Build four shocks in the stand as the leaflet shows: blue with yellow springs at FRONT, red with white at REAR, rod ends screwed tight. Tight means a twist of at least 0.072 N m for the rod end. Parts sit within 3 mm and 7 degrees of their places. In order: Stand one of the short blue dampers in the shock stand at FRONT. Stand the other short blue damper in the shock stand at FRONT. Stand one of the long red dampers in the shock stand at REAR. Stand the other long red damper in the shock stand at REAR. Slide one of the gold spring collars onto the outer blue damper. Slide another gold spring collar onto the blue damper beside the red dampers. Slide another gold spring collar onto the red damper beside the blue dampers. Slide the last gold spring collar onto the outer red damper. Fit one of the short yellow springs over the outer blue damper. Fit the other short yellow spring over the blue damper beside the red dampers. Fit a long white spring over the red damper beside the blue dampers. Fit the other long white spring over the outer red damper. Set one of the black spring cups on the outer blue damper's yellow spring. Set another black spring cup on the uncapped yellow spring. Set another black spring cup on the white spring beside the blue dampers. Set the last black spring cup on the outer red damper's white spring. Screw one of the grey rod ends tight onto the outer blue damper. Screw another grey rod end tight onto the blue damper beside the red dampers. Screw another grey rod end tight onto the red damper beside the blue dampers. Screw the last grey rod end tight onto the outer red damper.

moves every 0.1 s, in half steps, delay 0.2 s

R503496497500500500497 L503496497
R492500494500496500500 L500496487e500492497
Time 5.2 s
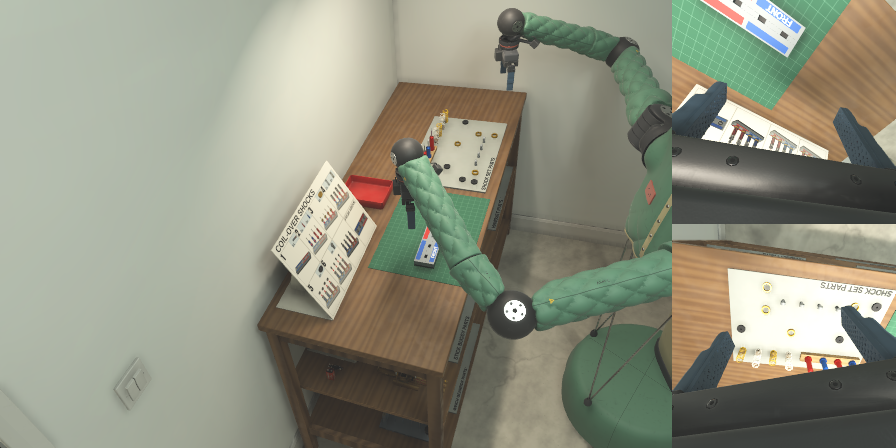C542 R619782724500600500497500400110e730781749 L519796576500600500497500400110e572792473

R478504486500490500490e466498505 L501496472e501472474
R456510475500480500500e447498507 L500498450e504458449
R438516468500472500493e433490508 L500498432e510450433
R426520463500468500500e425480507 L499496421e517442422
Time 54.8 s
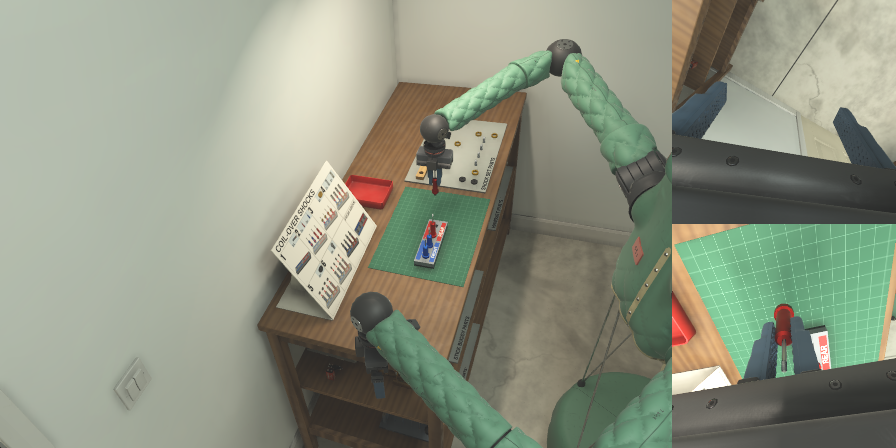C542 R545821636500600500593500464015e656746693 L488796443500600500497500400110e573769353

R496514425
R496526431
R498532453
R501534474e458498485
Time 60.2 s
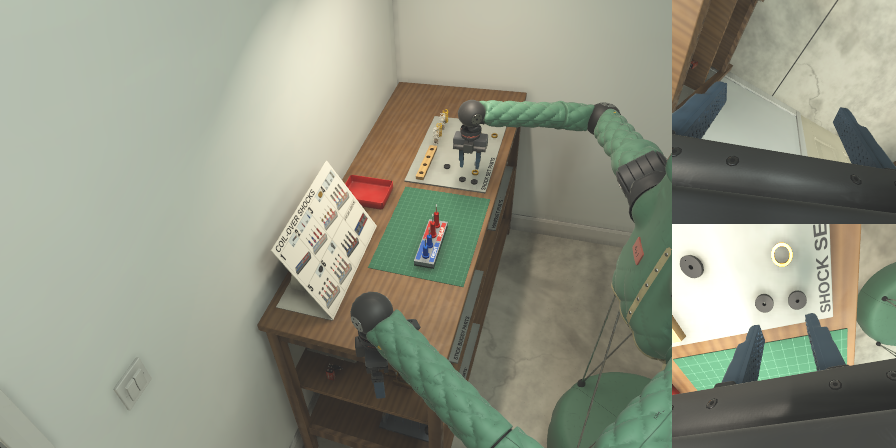C542 R580832671500600499594500465043e701810691 L488796443500600500497500400110e573769353

R524534534501500498504e527484499
R513532519
R505516507
R503502500502500501500
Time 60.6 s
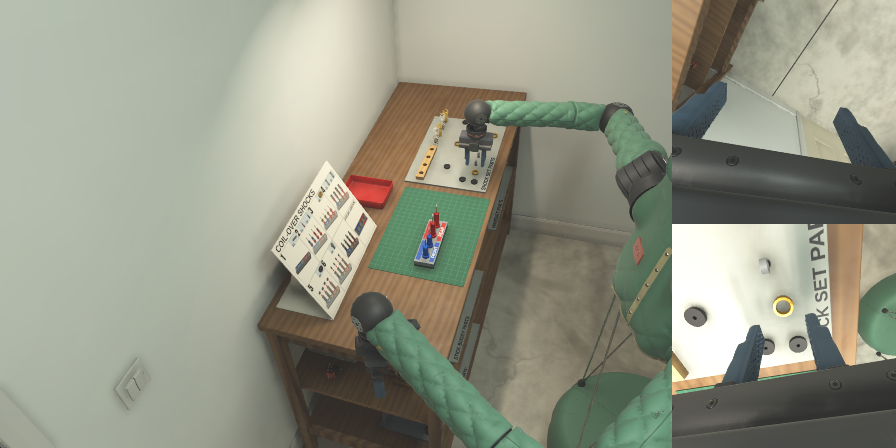C542 R586839681500600499594500465043e710811689 L489796443500600500497500400110e573769353

hold
hold
hold
R501496498500500500503
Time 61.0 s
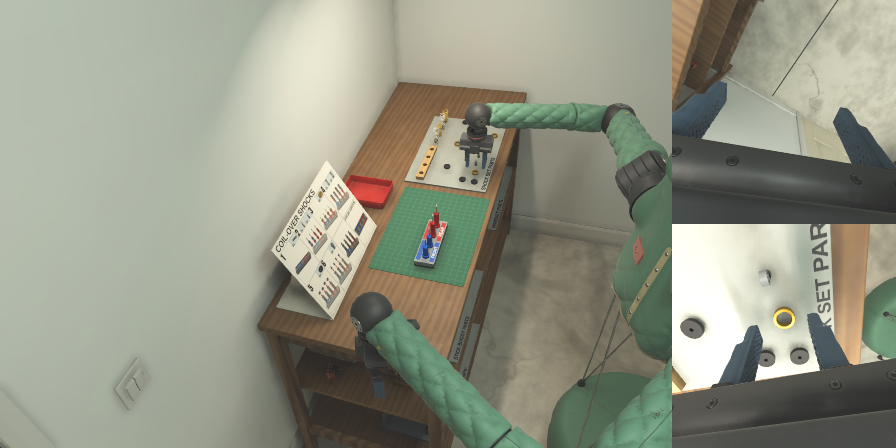C542 R587842682500600500594500465047e711811689 L488796443500600500497500400110e573769353

hold
hold
R503496497500500500494
hold
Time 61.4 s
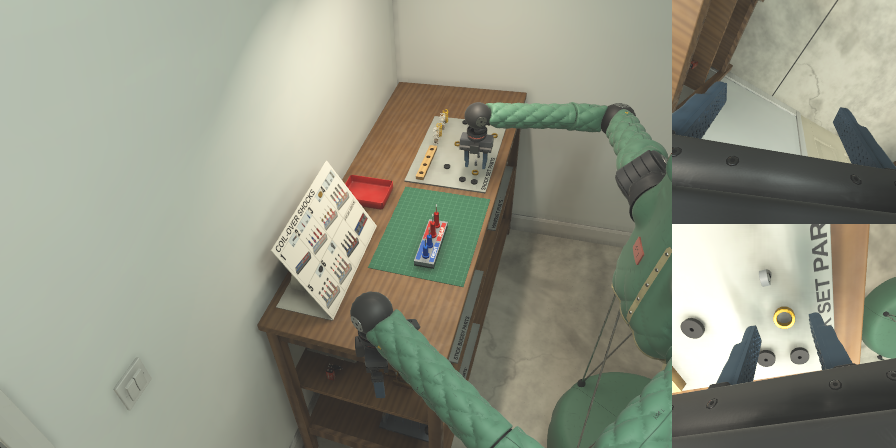C542 R587842682500600500594500465050e711811689 L488796443500600500497500400110e573769353

hold
R501514498
R501528498
R503528497
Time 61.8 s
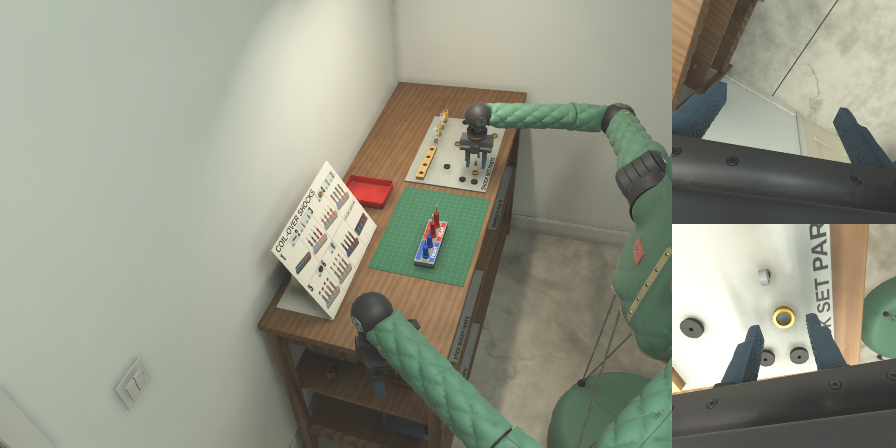C542 R587842682500600500594500465044e711811689 L488796443500600500497500400110e573769353

R503520497
R501510498
hold
hold
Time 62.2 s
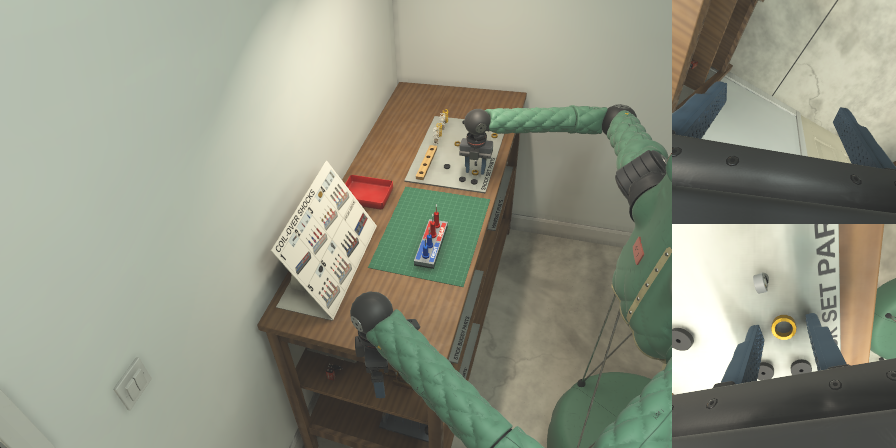C542 R587849682500600500594500465044e712812688 L488796443500600500497500400110e573769353

R503496497500500500460
R503496497500500500460
R501496498500500500460
R501496498500500500476
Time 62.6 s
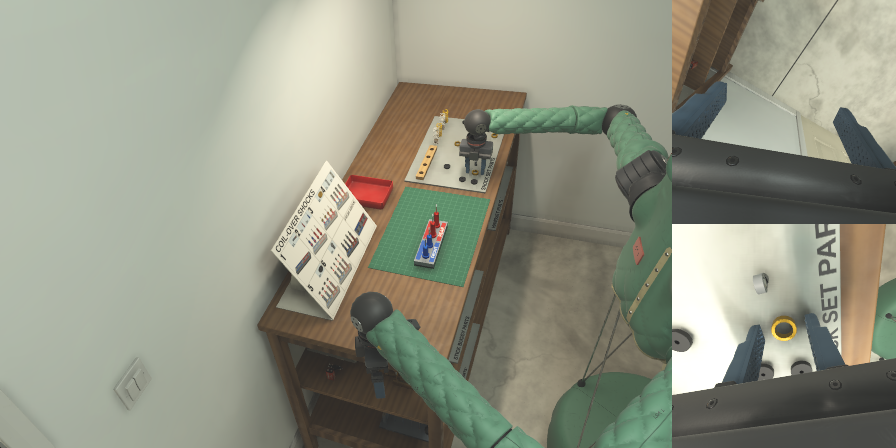C542 R587849682500600500594500465031e712812688 L488796443500600500497500400110e573769353

hold
hold
R501478496
R496460489
R487450473
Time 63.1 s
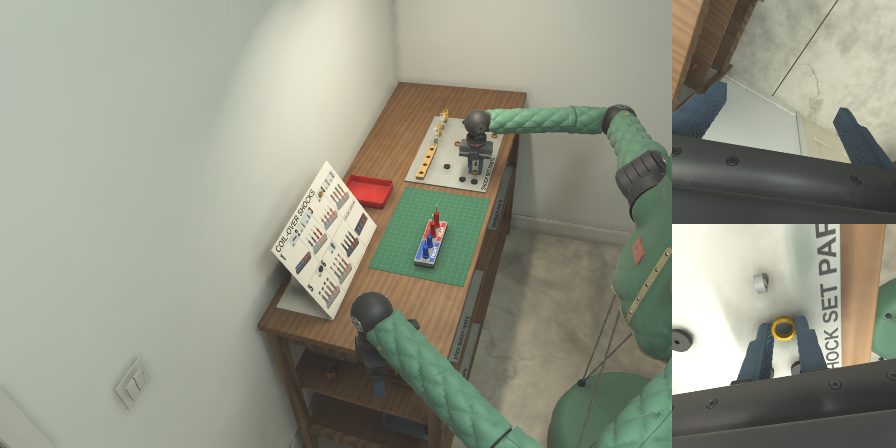C542 R587849682500600500594500465024e711812688 L488796443500600500497500400110e573769353

R478448455e459462520
R472452444e454450523
R468464439
R465470430
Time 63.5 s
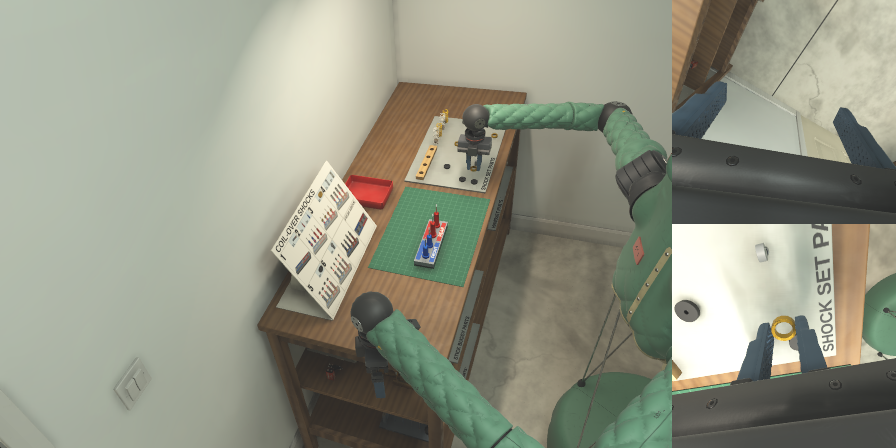C542 R584839677500600500594500465024e707809690 L489796443500600500497500400110e573769353

R461470422
R458468417
R456468413499500502500
R452466409
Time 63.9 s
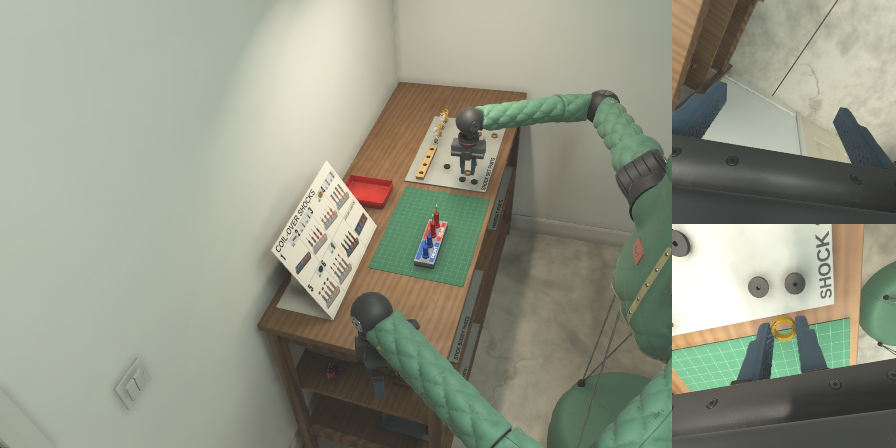C542 R575833662501600500594500465024e695798695 L488796443500600500497500400110e573769353

R452466409
R452466409
R453466407e396378490
R453466407e395386481
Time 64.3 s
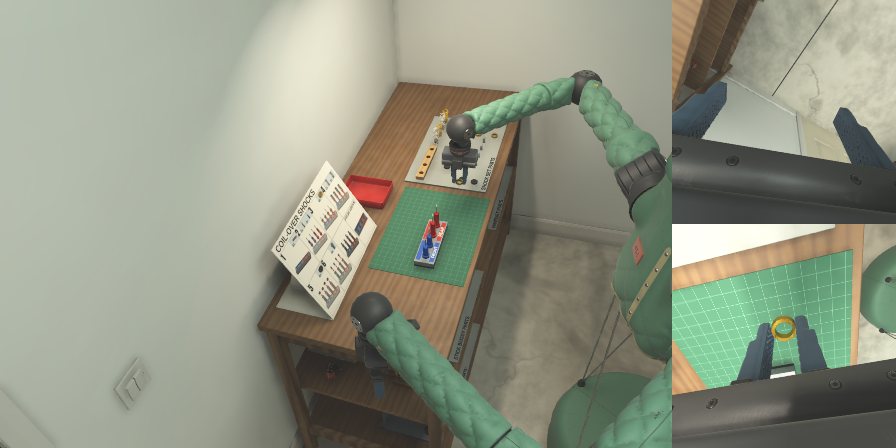C542 R565827643501600500594500465024e678777698 L488796443500600500497500400110e573769353

R453468410e394394473
R453464410e394398464
R453466410e395406457
R453468410e396418453
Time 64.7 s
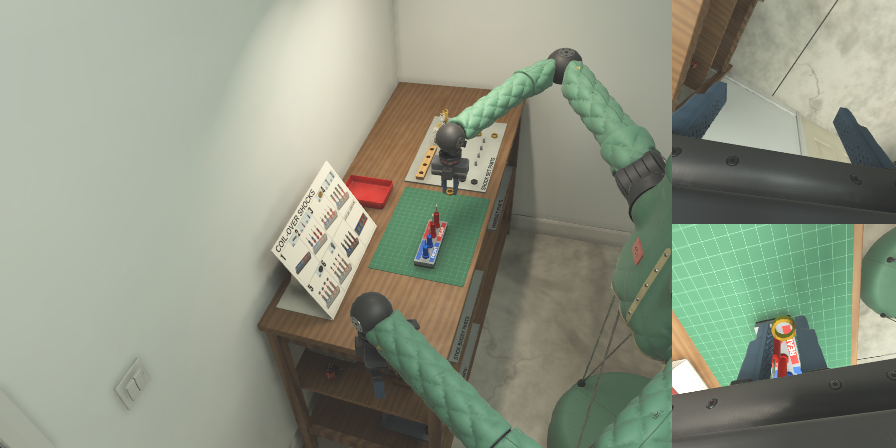C542 R554820623501600500594500465024e657753694 L488796443500600500497500400110e573769353

R455468414
R458472420
R460476421
R460486421e412454443
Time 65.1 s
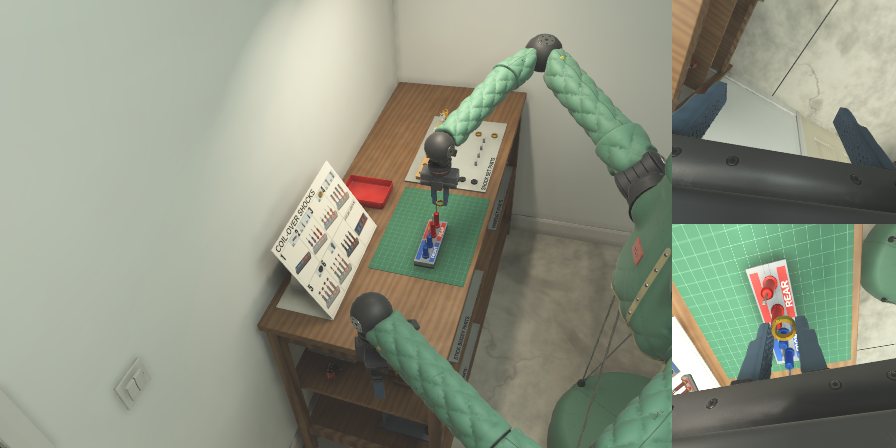C542 R543814604501600500593500465024e638735685 L488796443500600500497500400110e573769353

R460494424e412468443
R465516430e416480447
R472534444e424492451
R485542469
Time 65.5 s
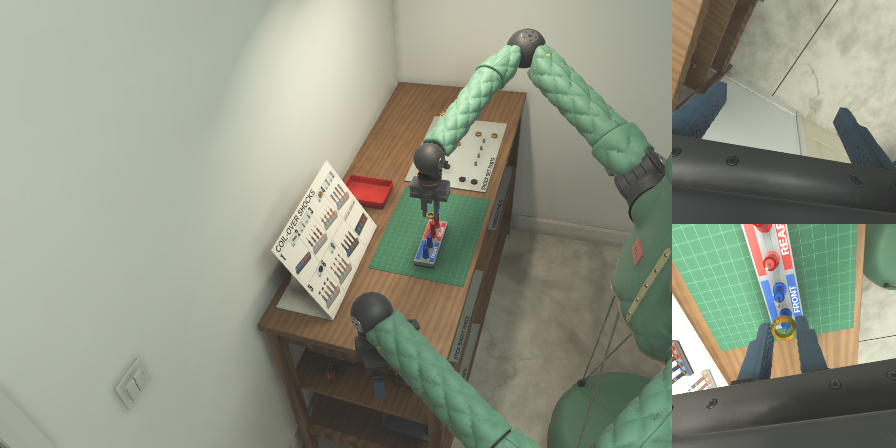C542 R534811586500600500594500465024e620725674 L488796443500600500497500400110e573769353

R496538489e465500476
R503520500e480496486
Re485498490
R503498500
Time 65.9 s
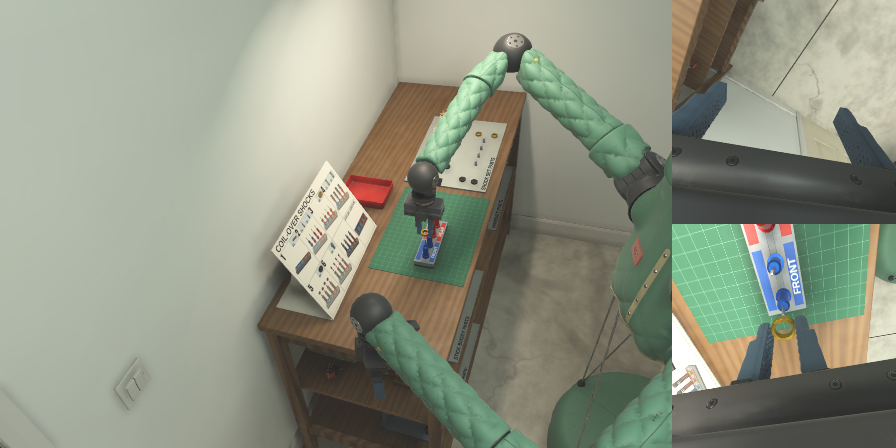C542 R529820578500600500594500465024e611723667 L488796443500600500497500400110e573769353

hold
hold
hold
R503512500
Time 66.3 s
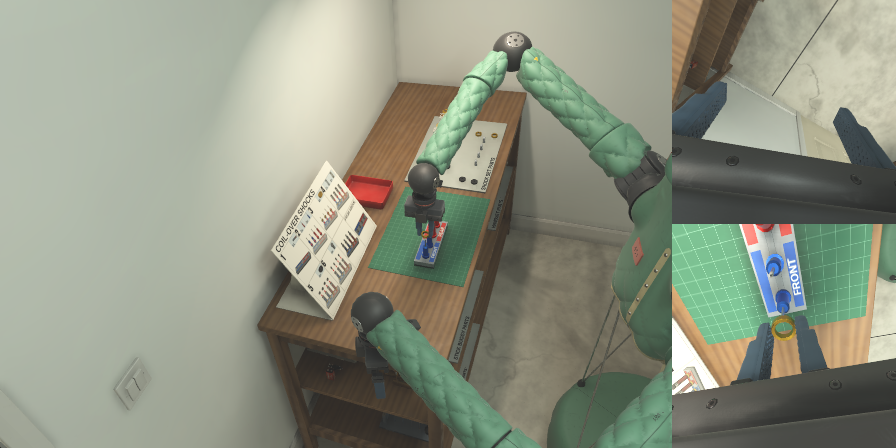C542 R530821578500600500594500465024e610722667 L489796443500600500497500400110e573769353

R502528501
R502540501
R503544500
R501536498
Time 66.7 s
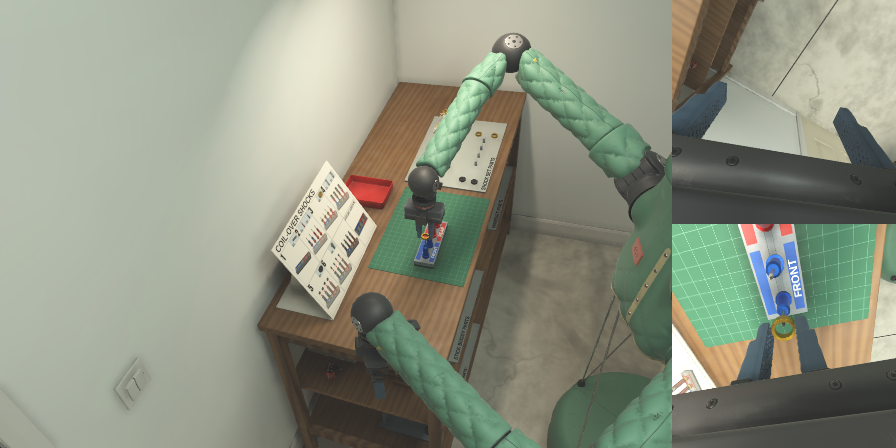C542 R529824578500600500594500465024e609723666 L489796443500600500497500400110e573769353

R501524498e476500482
R504518498e477488478
R504518498e477490478
R501524498
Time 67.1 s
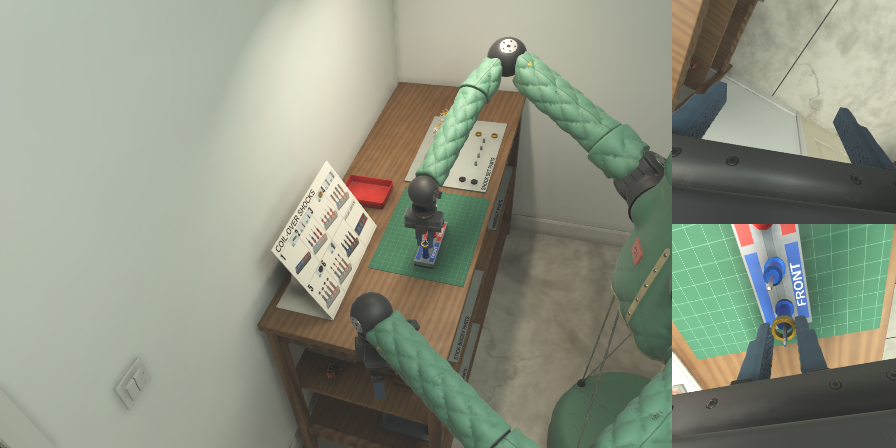C542 R529833579500600500594500465024e606724665 L488796443500600500497500400110e573769353

R502532501
R502526501
R502518501
R503508500
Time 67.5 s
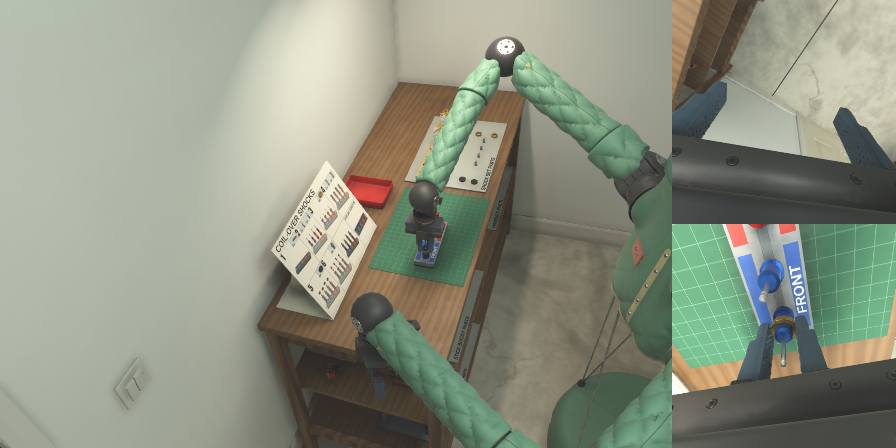C542 R529839578500600500594500465023e604724663 L488796443500600500497500400110e573769353

hold
hold
hold
R503498500500500500521
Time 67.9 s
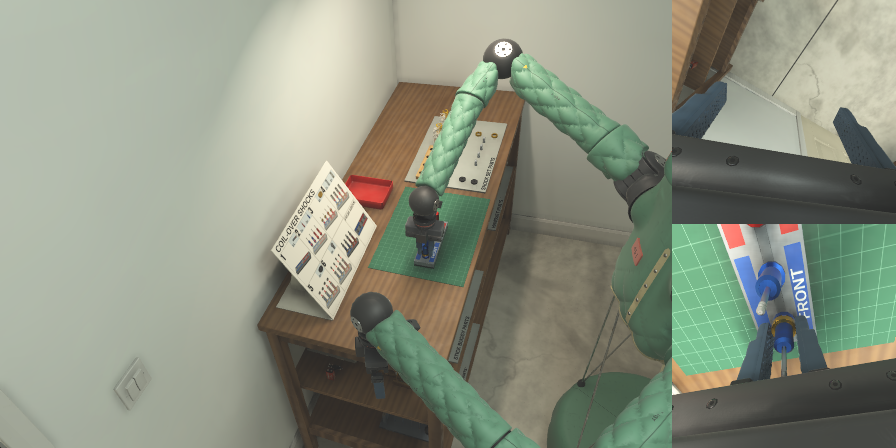C542 R529841578500600500594500465023e603725662 L488796443500600500497500400110e573769353

hold
hold
hold
hold
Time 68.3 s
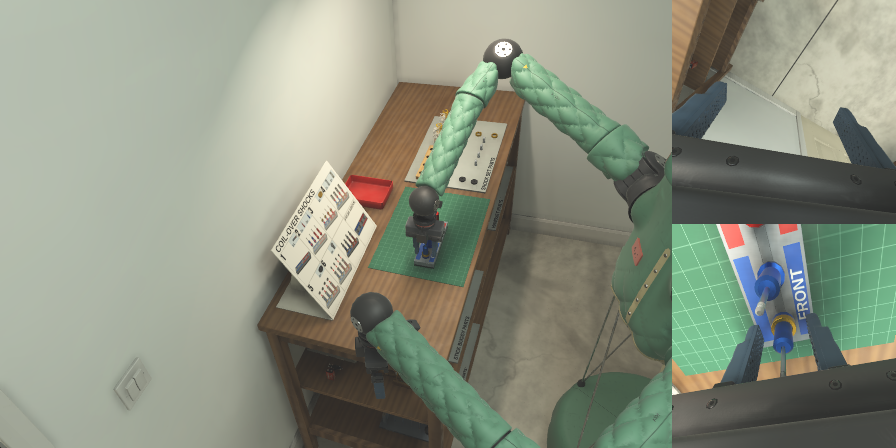C542 R530842578500600500594500465044e603725662 L488796443500600500497500400110e573769353

hold
R500478500
R500456500
R503434500
R504418501
R508416518
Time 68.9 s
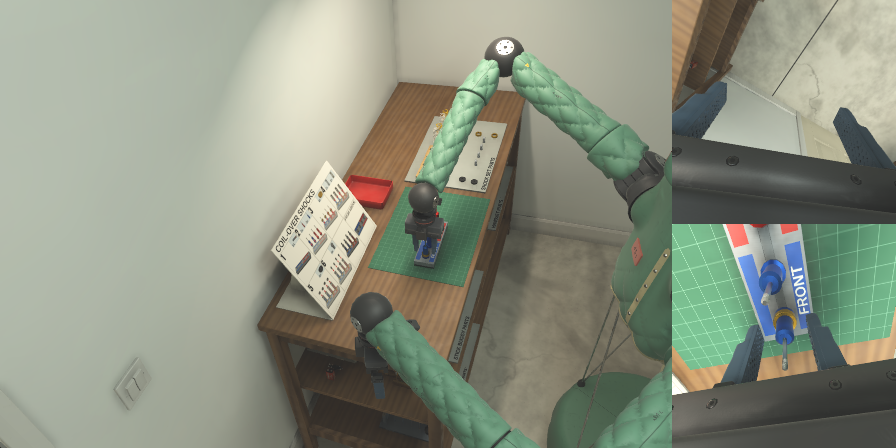C542 R529837579500600500594500465044e605723663 L488796443500600500497500400110e573769353

R514424536
R522444561e551512539
R527468579e558528547
R528488587e558534547
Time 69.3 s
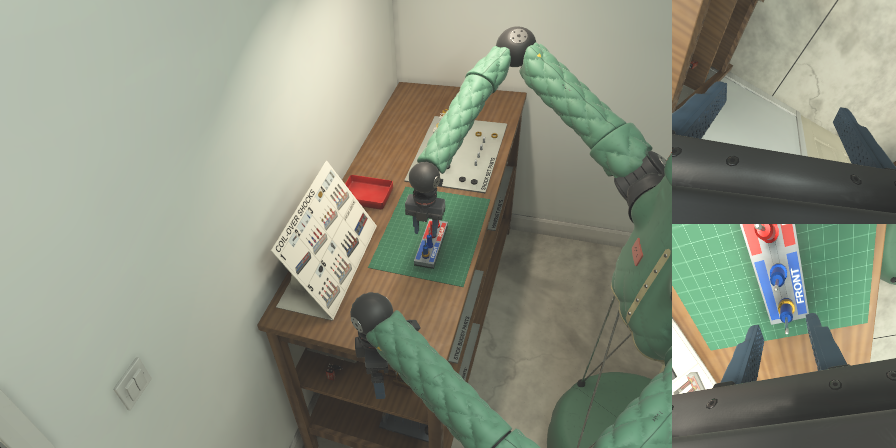C542 R530822581500600500594500465044e614718667 L488796443500600500497500400110e573769353

R530498588e556542545
R533506591
R532508595
R535508598
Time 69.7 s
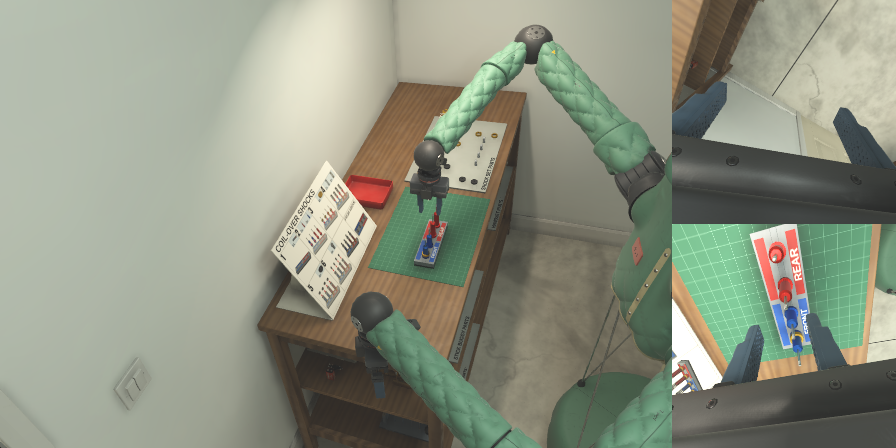C542 R537816601500600499594500465044e631726679 L489796443500600500497500400110e573769353

R535508601
R535510598
R535510598e560574528
R533510600
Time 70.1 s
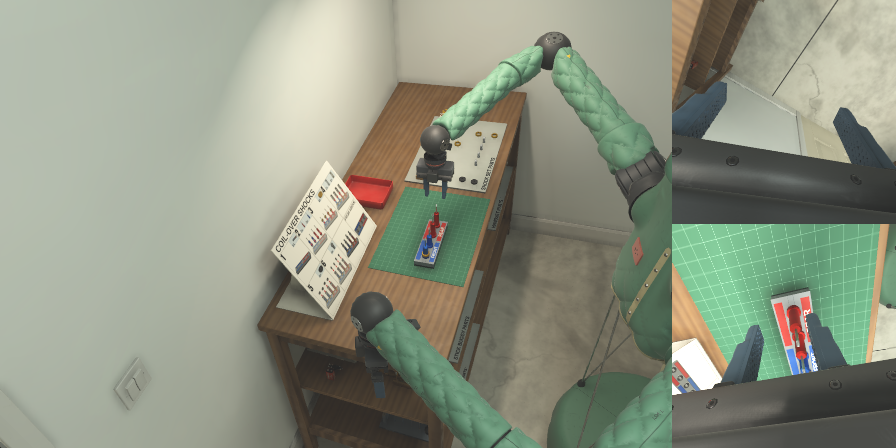C542 R544819623500600499594500465044e650740690 L489796443500600500497500400110e573769353

R534510602
R535508598
R536508599
R535508601
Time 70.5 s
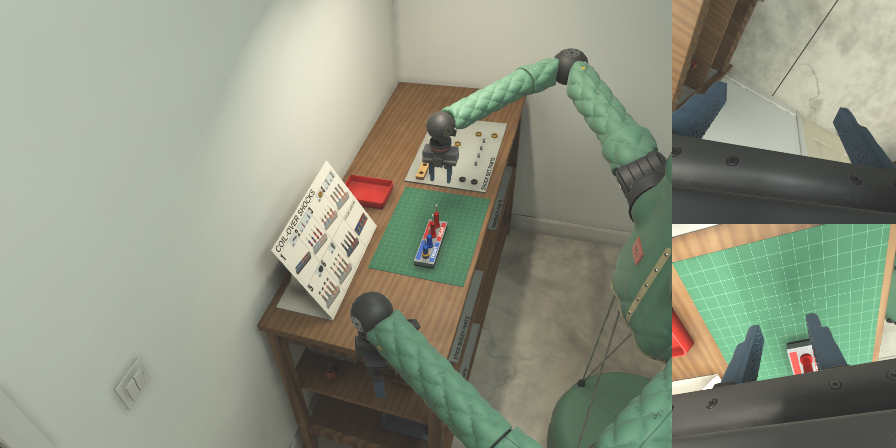C542 R551822645500600499594500465044e667760696 L489796443500600500497500400110e573769353

R535510601
R535510601e538566496
R535508601e529550493
R535508601e529540493
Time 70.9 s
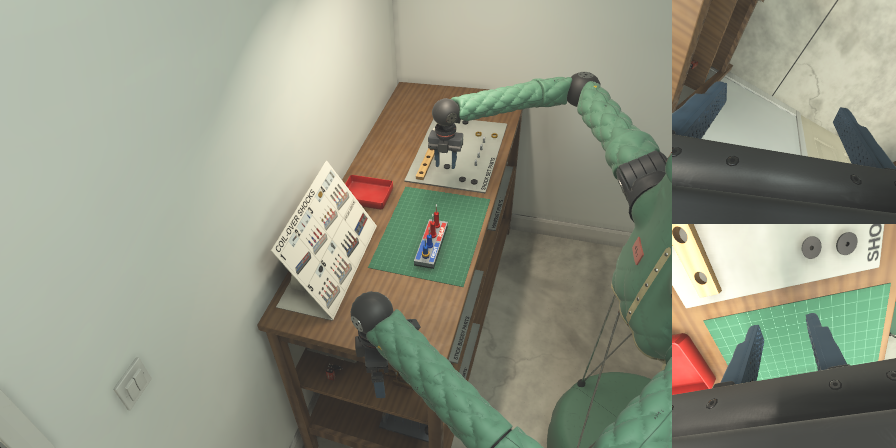C542 R558825668500600499594500465044e681785697 L489796443500600500497500400110e573769353

R533506600
R535508601
R533508597
R531506593
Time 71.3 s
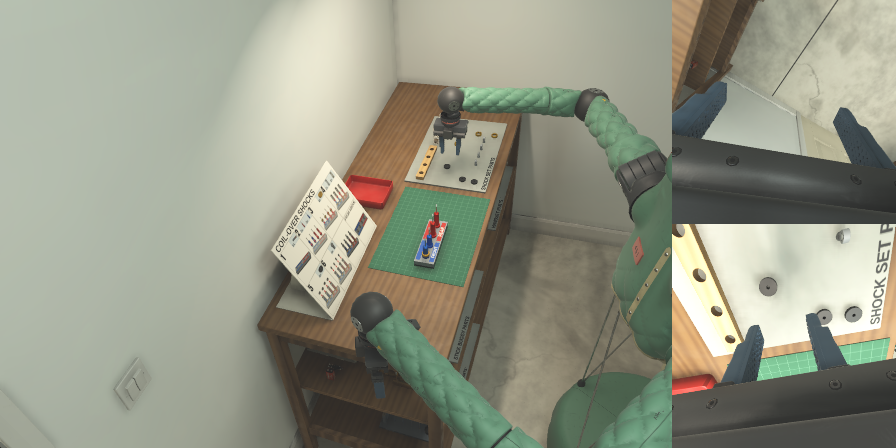C542 R565828691500600499594500465044e689799695 L489796443500600500497500400110e573769353

R529506586
R526508580e504494501
R526514575
R524522570
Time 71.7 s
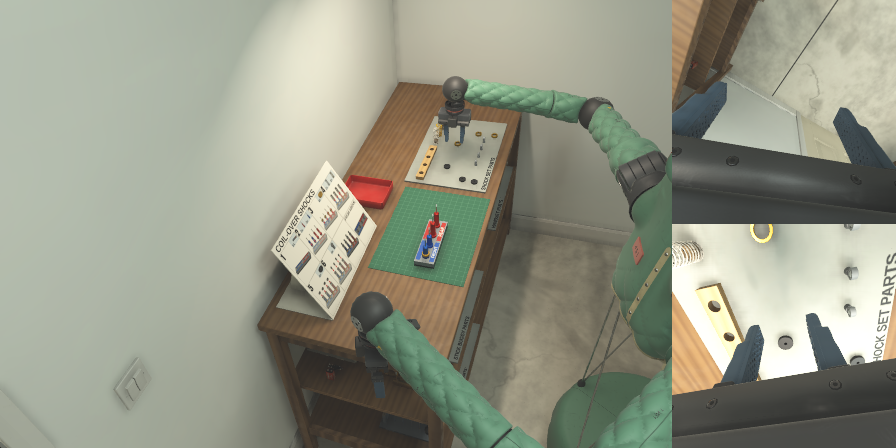C542 R572831711500600499594500465044e694806693 L488796443500600500497500400110e573769353

R522532561
R515536541
R509534521
R505520507
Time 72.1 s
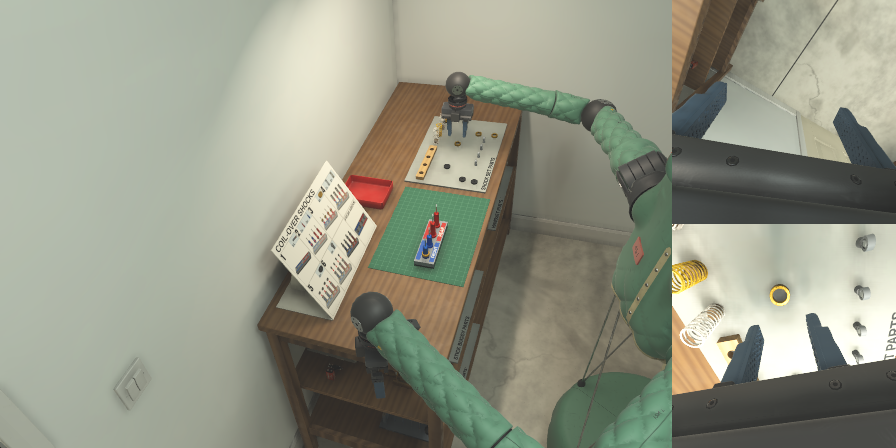C542 R577837727500600499594500465044e696808692 L489796443500600500497500400110e573769353

hold
hold
hold
R501496498
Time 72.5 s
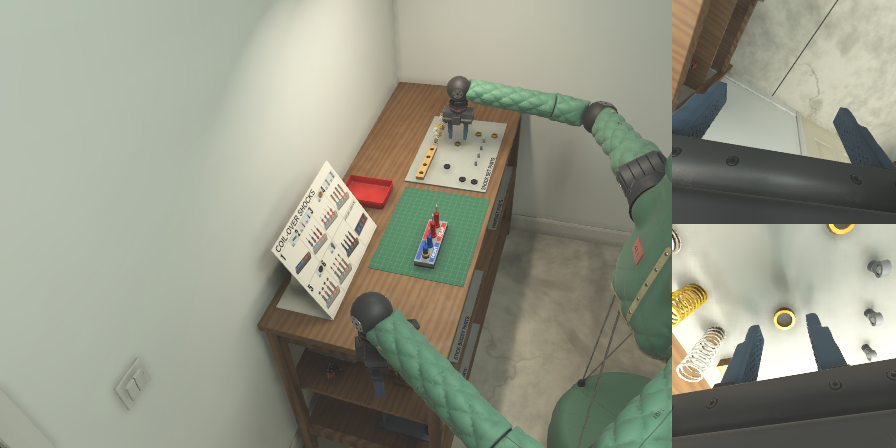C542 R578842730500600500594500465044e697809692 L488796443500600500497500400110e573769353

hold
R503504497
R501520496
R501528496
R501524496e495490503
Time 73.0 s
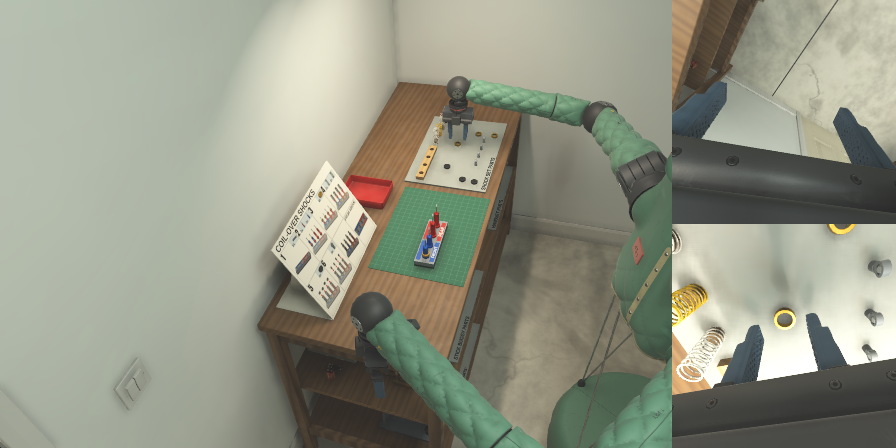C542 R578843730500600500594500465044e697809692 L488796443500600500497500400110e573769353

R503514497e495490503
Re493486505
hold
hold
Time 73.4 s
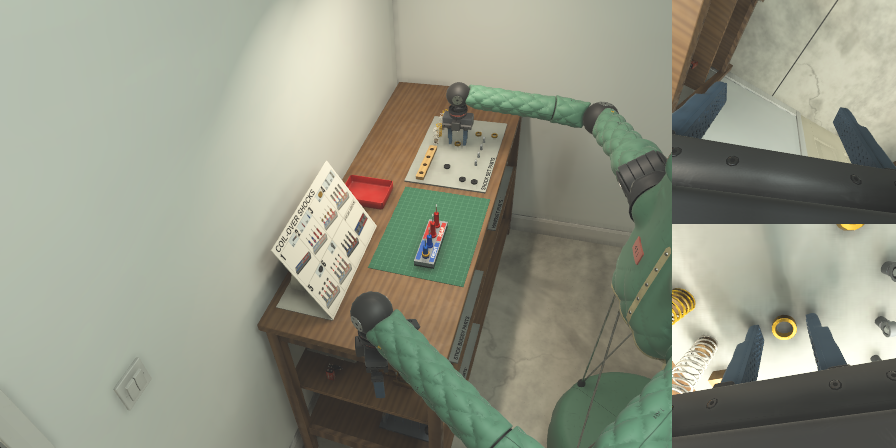C542 R578849730500600500594500465044e698810691 L488796443500600500497500400110e573769353

R501496498500500500460
R501496498500500500460
R501496498502500501460
R503494497502500501464
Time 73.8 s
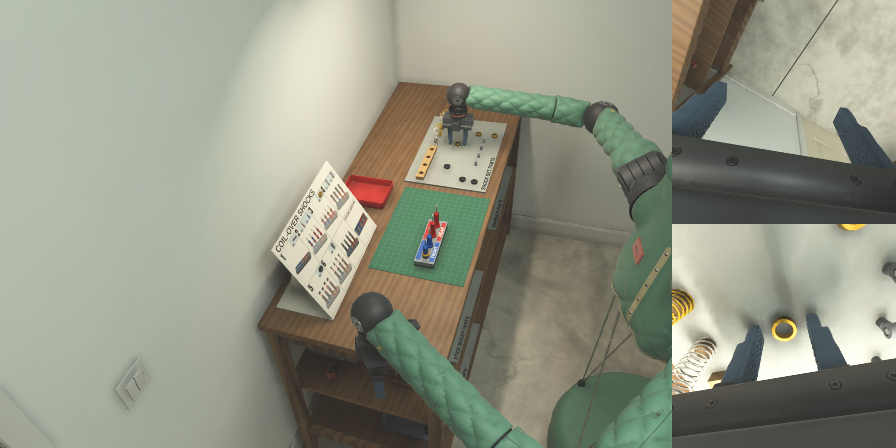C542 R578849730500600500594500465044e698809692 L488796443500600500497500400110e573769353

R503494497500500500500
hold
hold
hold
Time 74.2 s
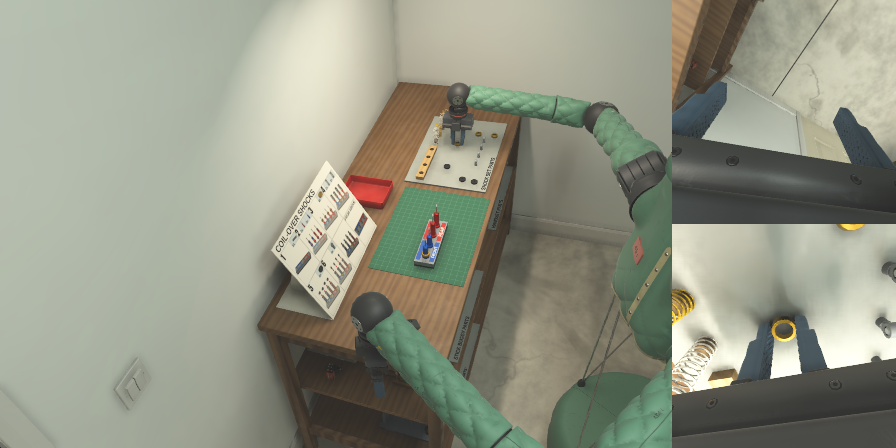C542 R578849730500600500594500465023e698810692 L489796443500600500497500400110e573769353

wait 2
R499480492
R497462485
R493458468
R488466453
R484472444
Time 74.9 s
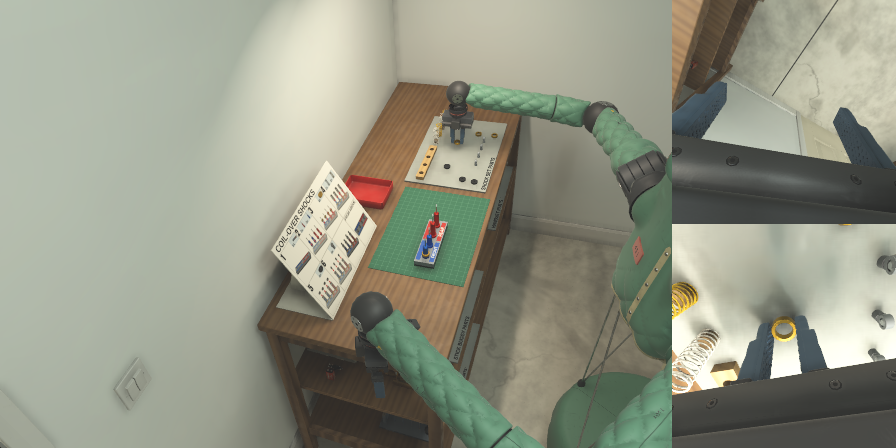C542 R577845728500600500594500465023e697809692 L488796443500600500497500400110e573769353

R482476438
R480480428
R476476417
R473472406e474462512
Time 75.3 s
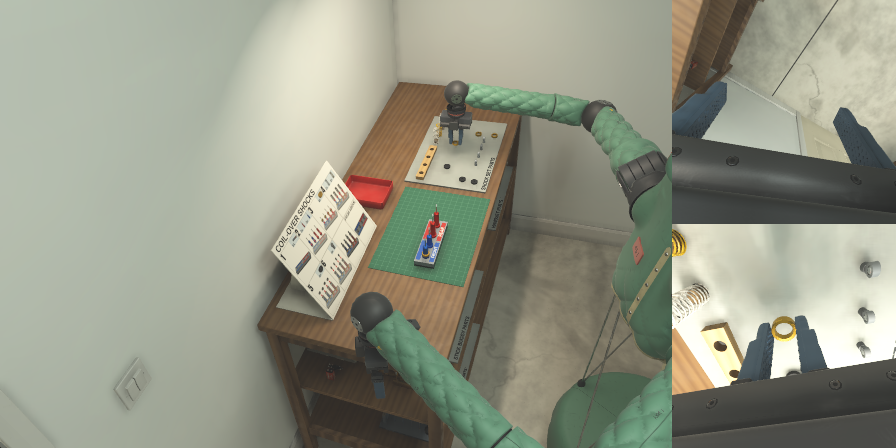C542 R574839717500600501594500465023e696808692 L488796443500600500497500400110e573769353

R472472400e470452514
R471472399
R469472397
R471472399
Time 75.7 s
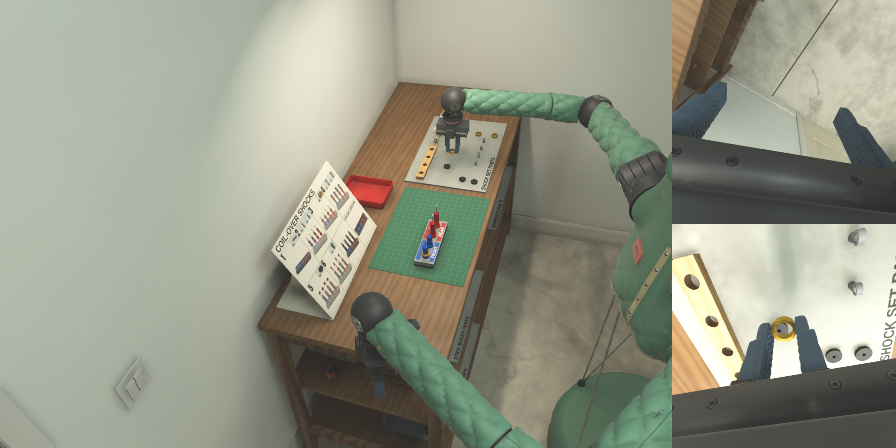C542 R568834697500600501594500465023e692803694 L488796443500600500497500400110e573769353

R472472400
R472472400
R469470397
R470470400
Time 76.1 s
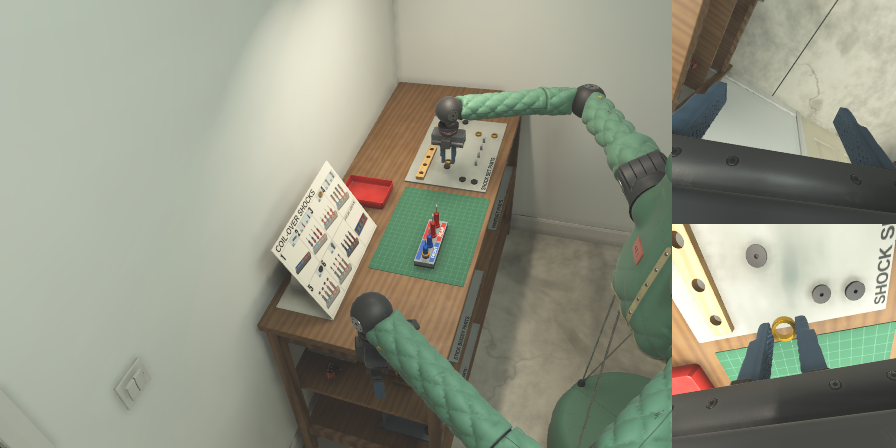C542 R561829675500600501594500465023e684792696 L488796443500600500497500400110e573769353

R469470397e429364497
R469470397
R469472395
R469470397
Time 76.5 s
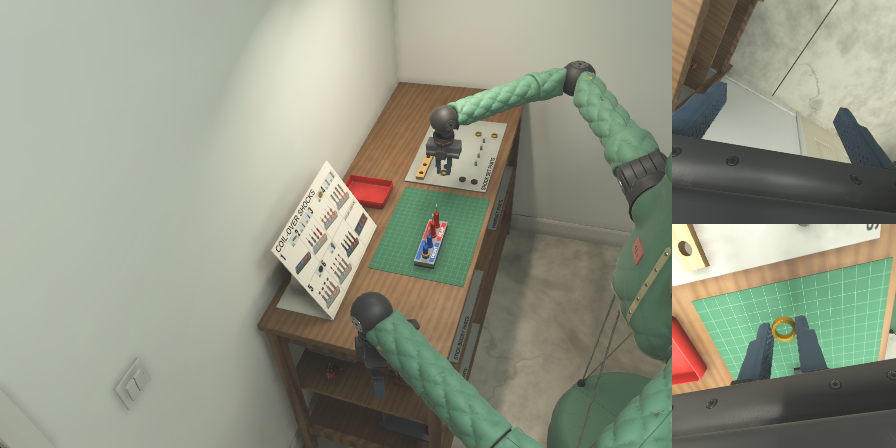C542 R554824653500600501593500464023e672768697 L488796443500600500497500400110e573769353

R471472399
R469470397e409404459
R470470400e409420456
R473474406e411428453
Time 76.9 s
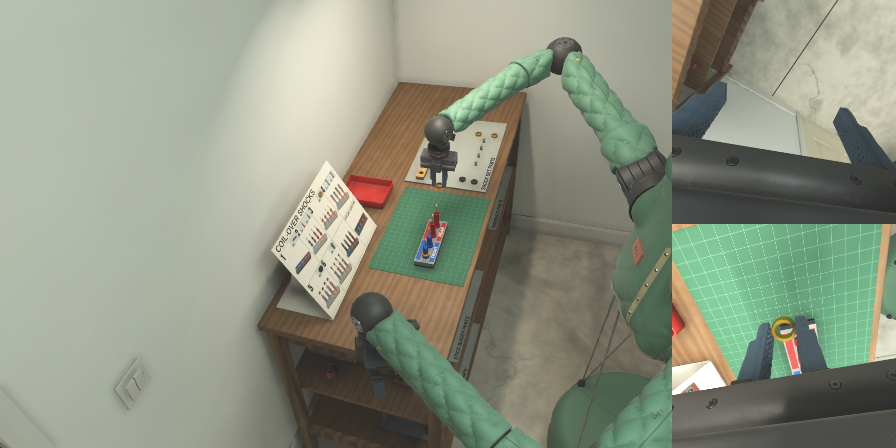C542 R547819633500600501593500464023e656743692 L488796443500600500497500400110e573769353

R473478411
R473484414
R475490415
R477504420
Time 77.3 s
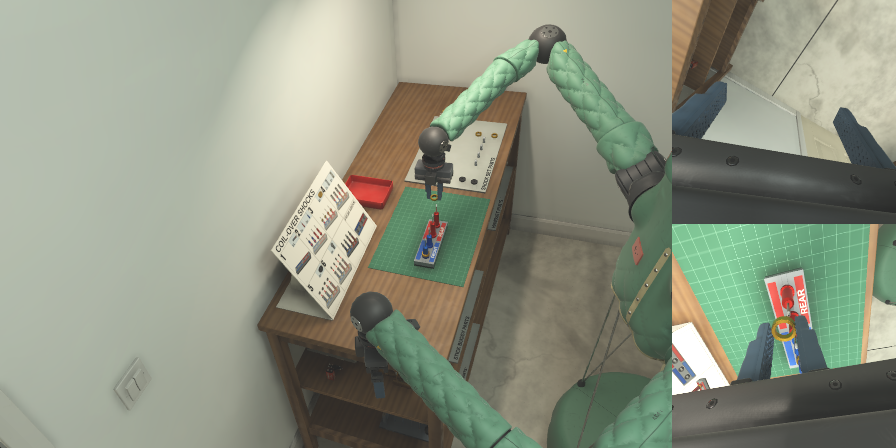C542 R540814610500600501594500465023e639727683 L488796443500600500497500400110e573769353

R480520428
R486532451
R494536476
R501522493
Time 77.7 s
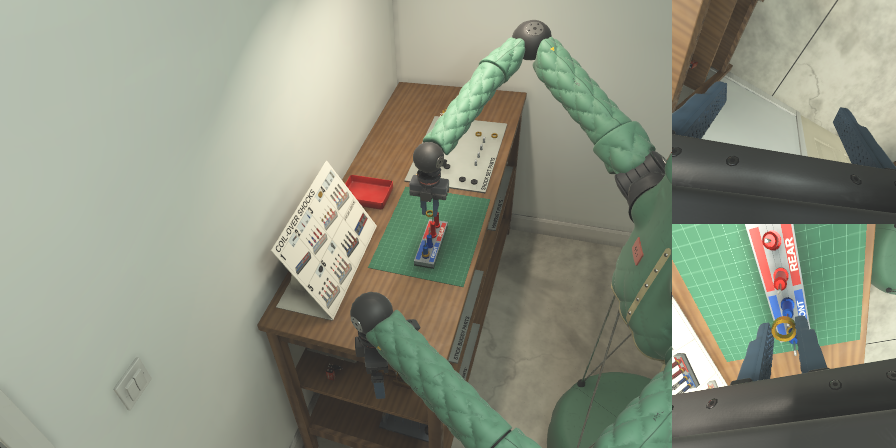C542 R535815593500600501594500465023e624718672 L488796443500600500497500400110e573769353

hold
R503496500
hold
R501500498
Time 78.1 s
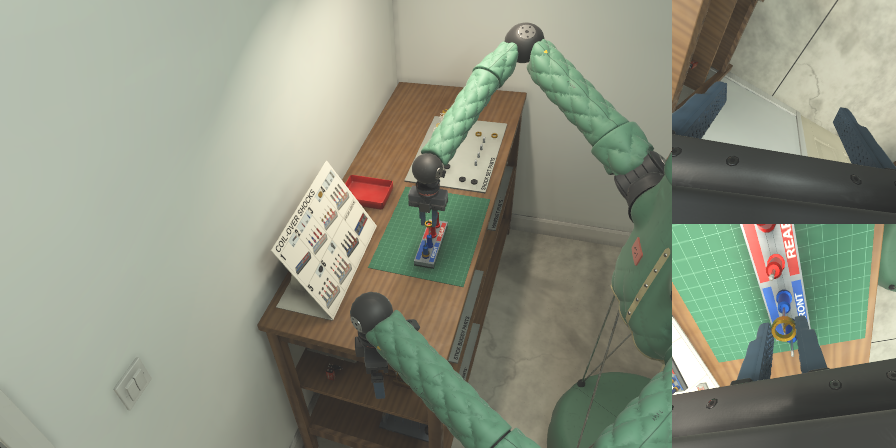C542 R534821590500600500594500465023e620718670 L488796443500600500497500400110e573769353

R500512500
R502526501e477518496
R504538501
R504544501
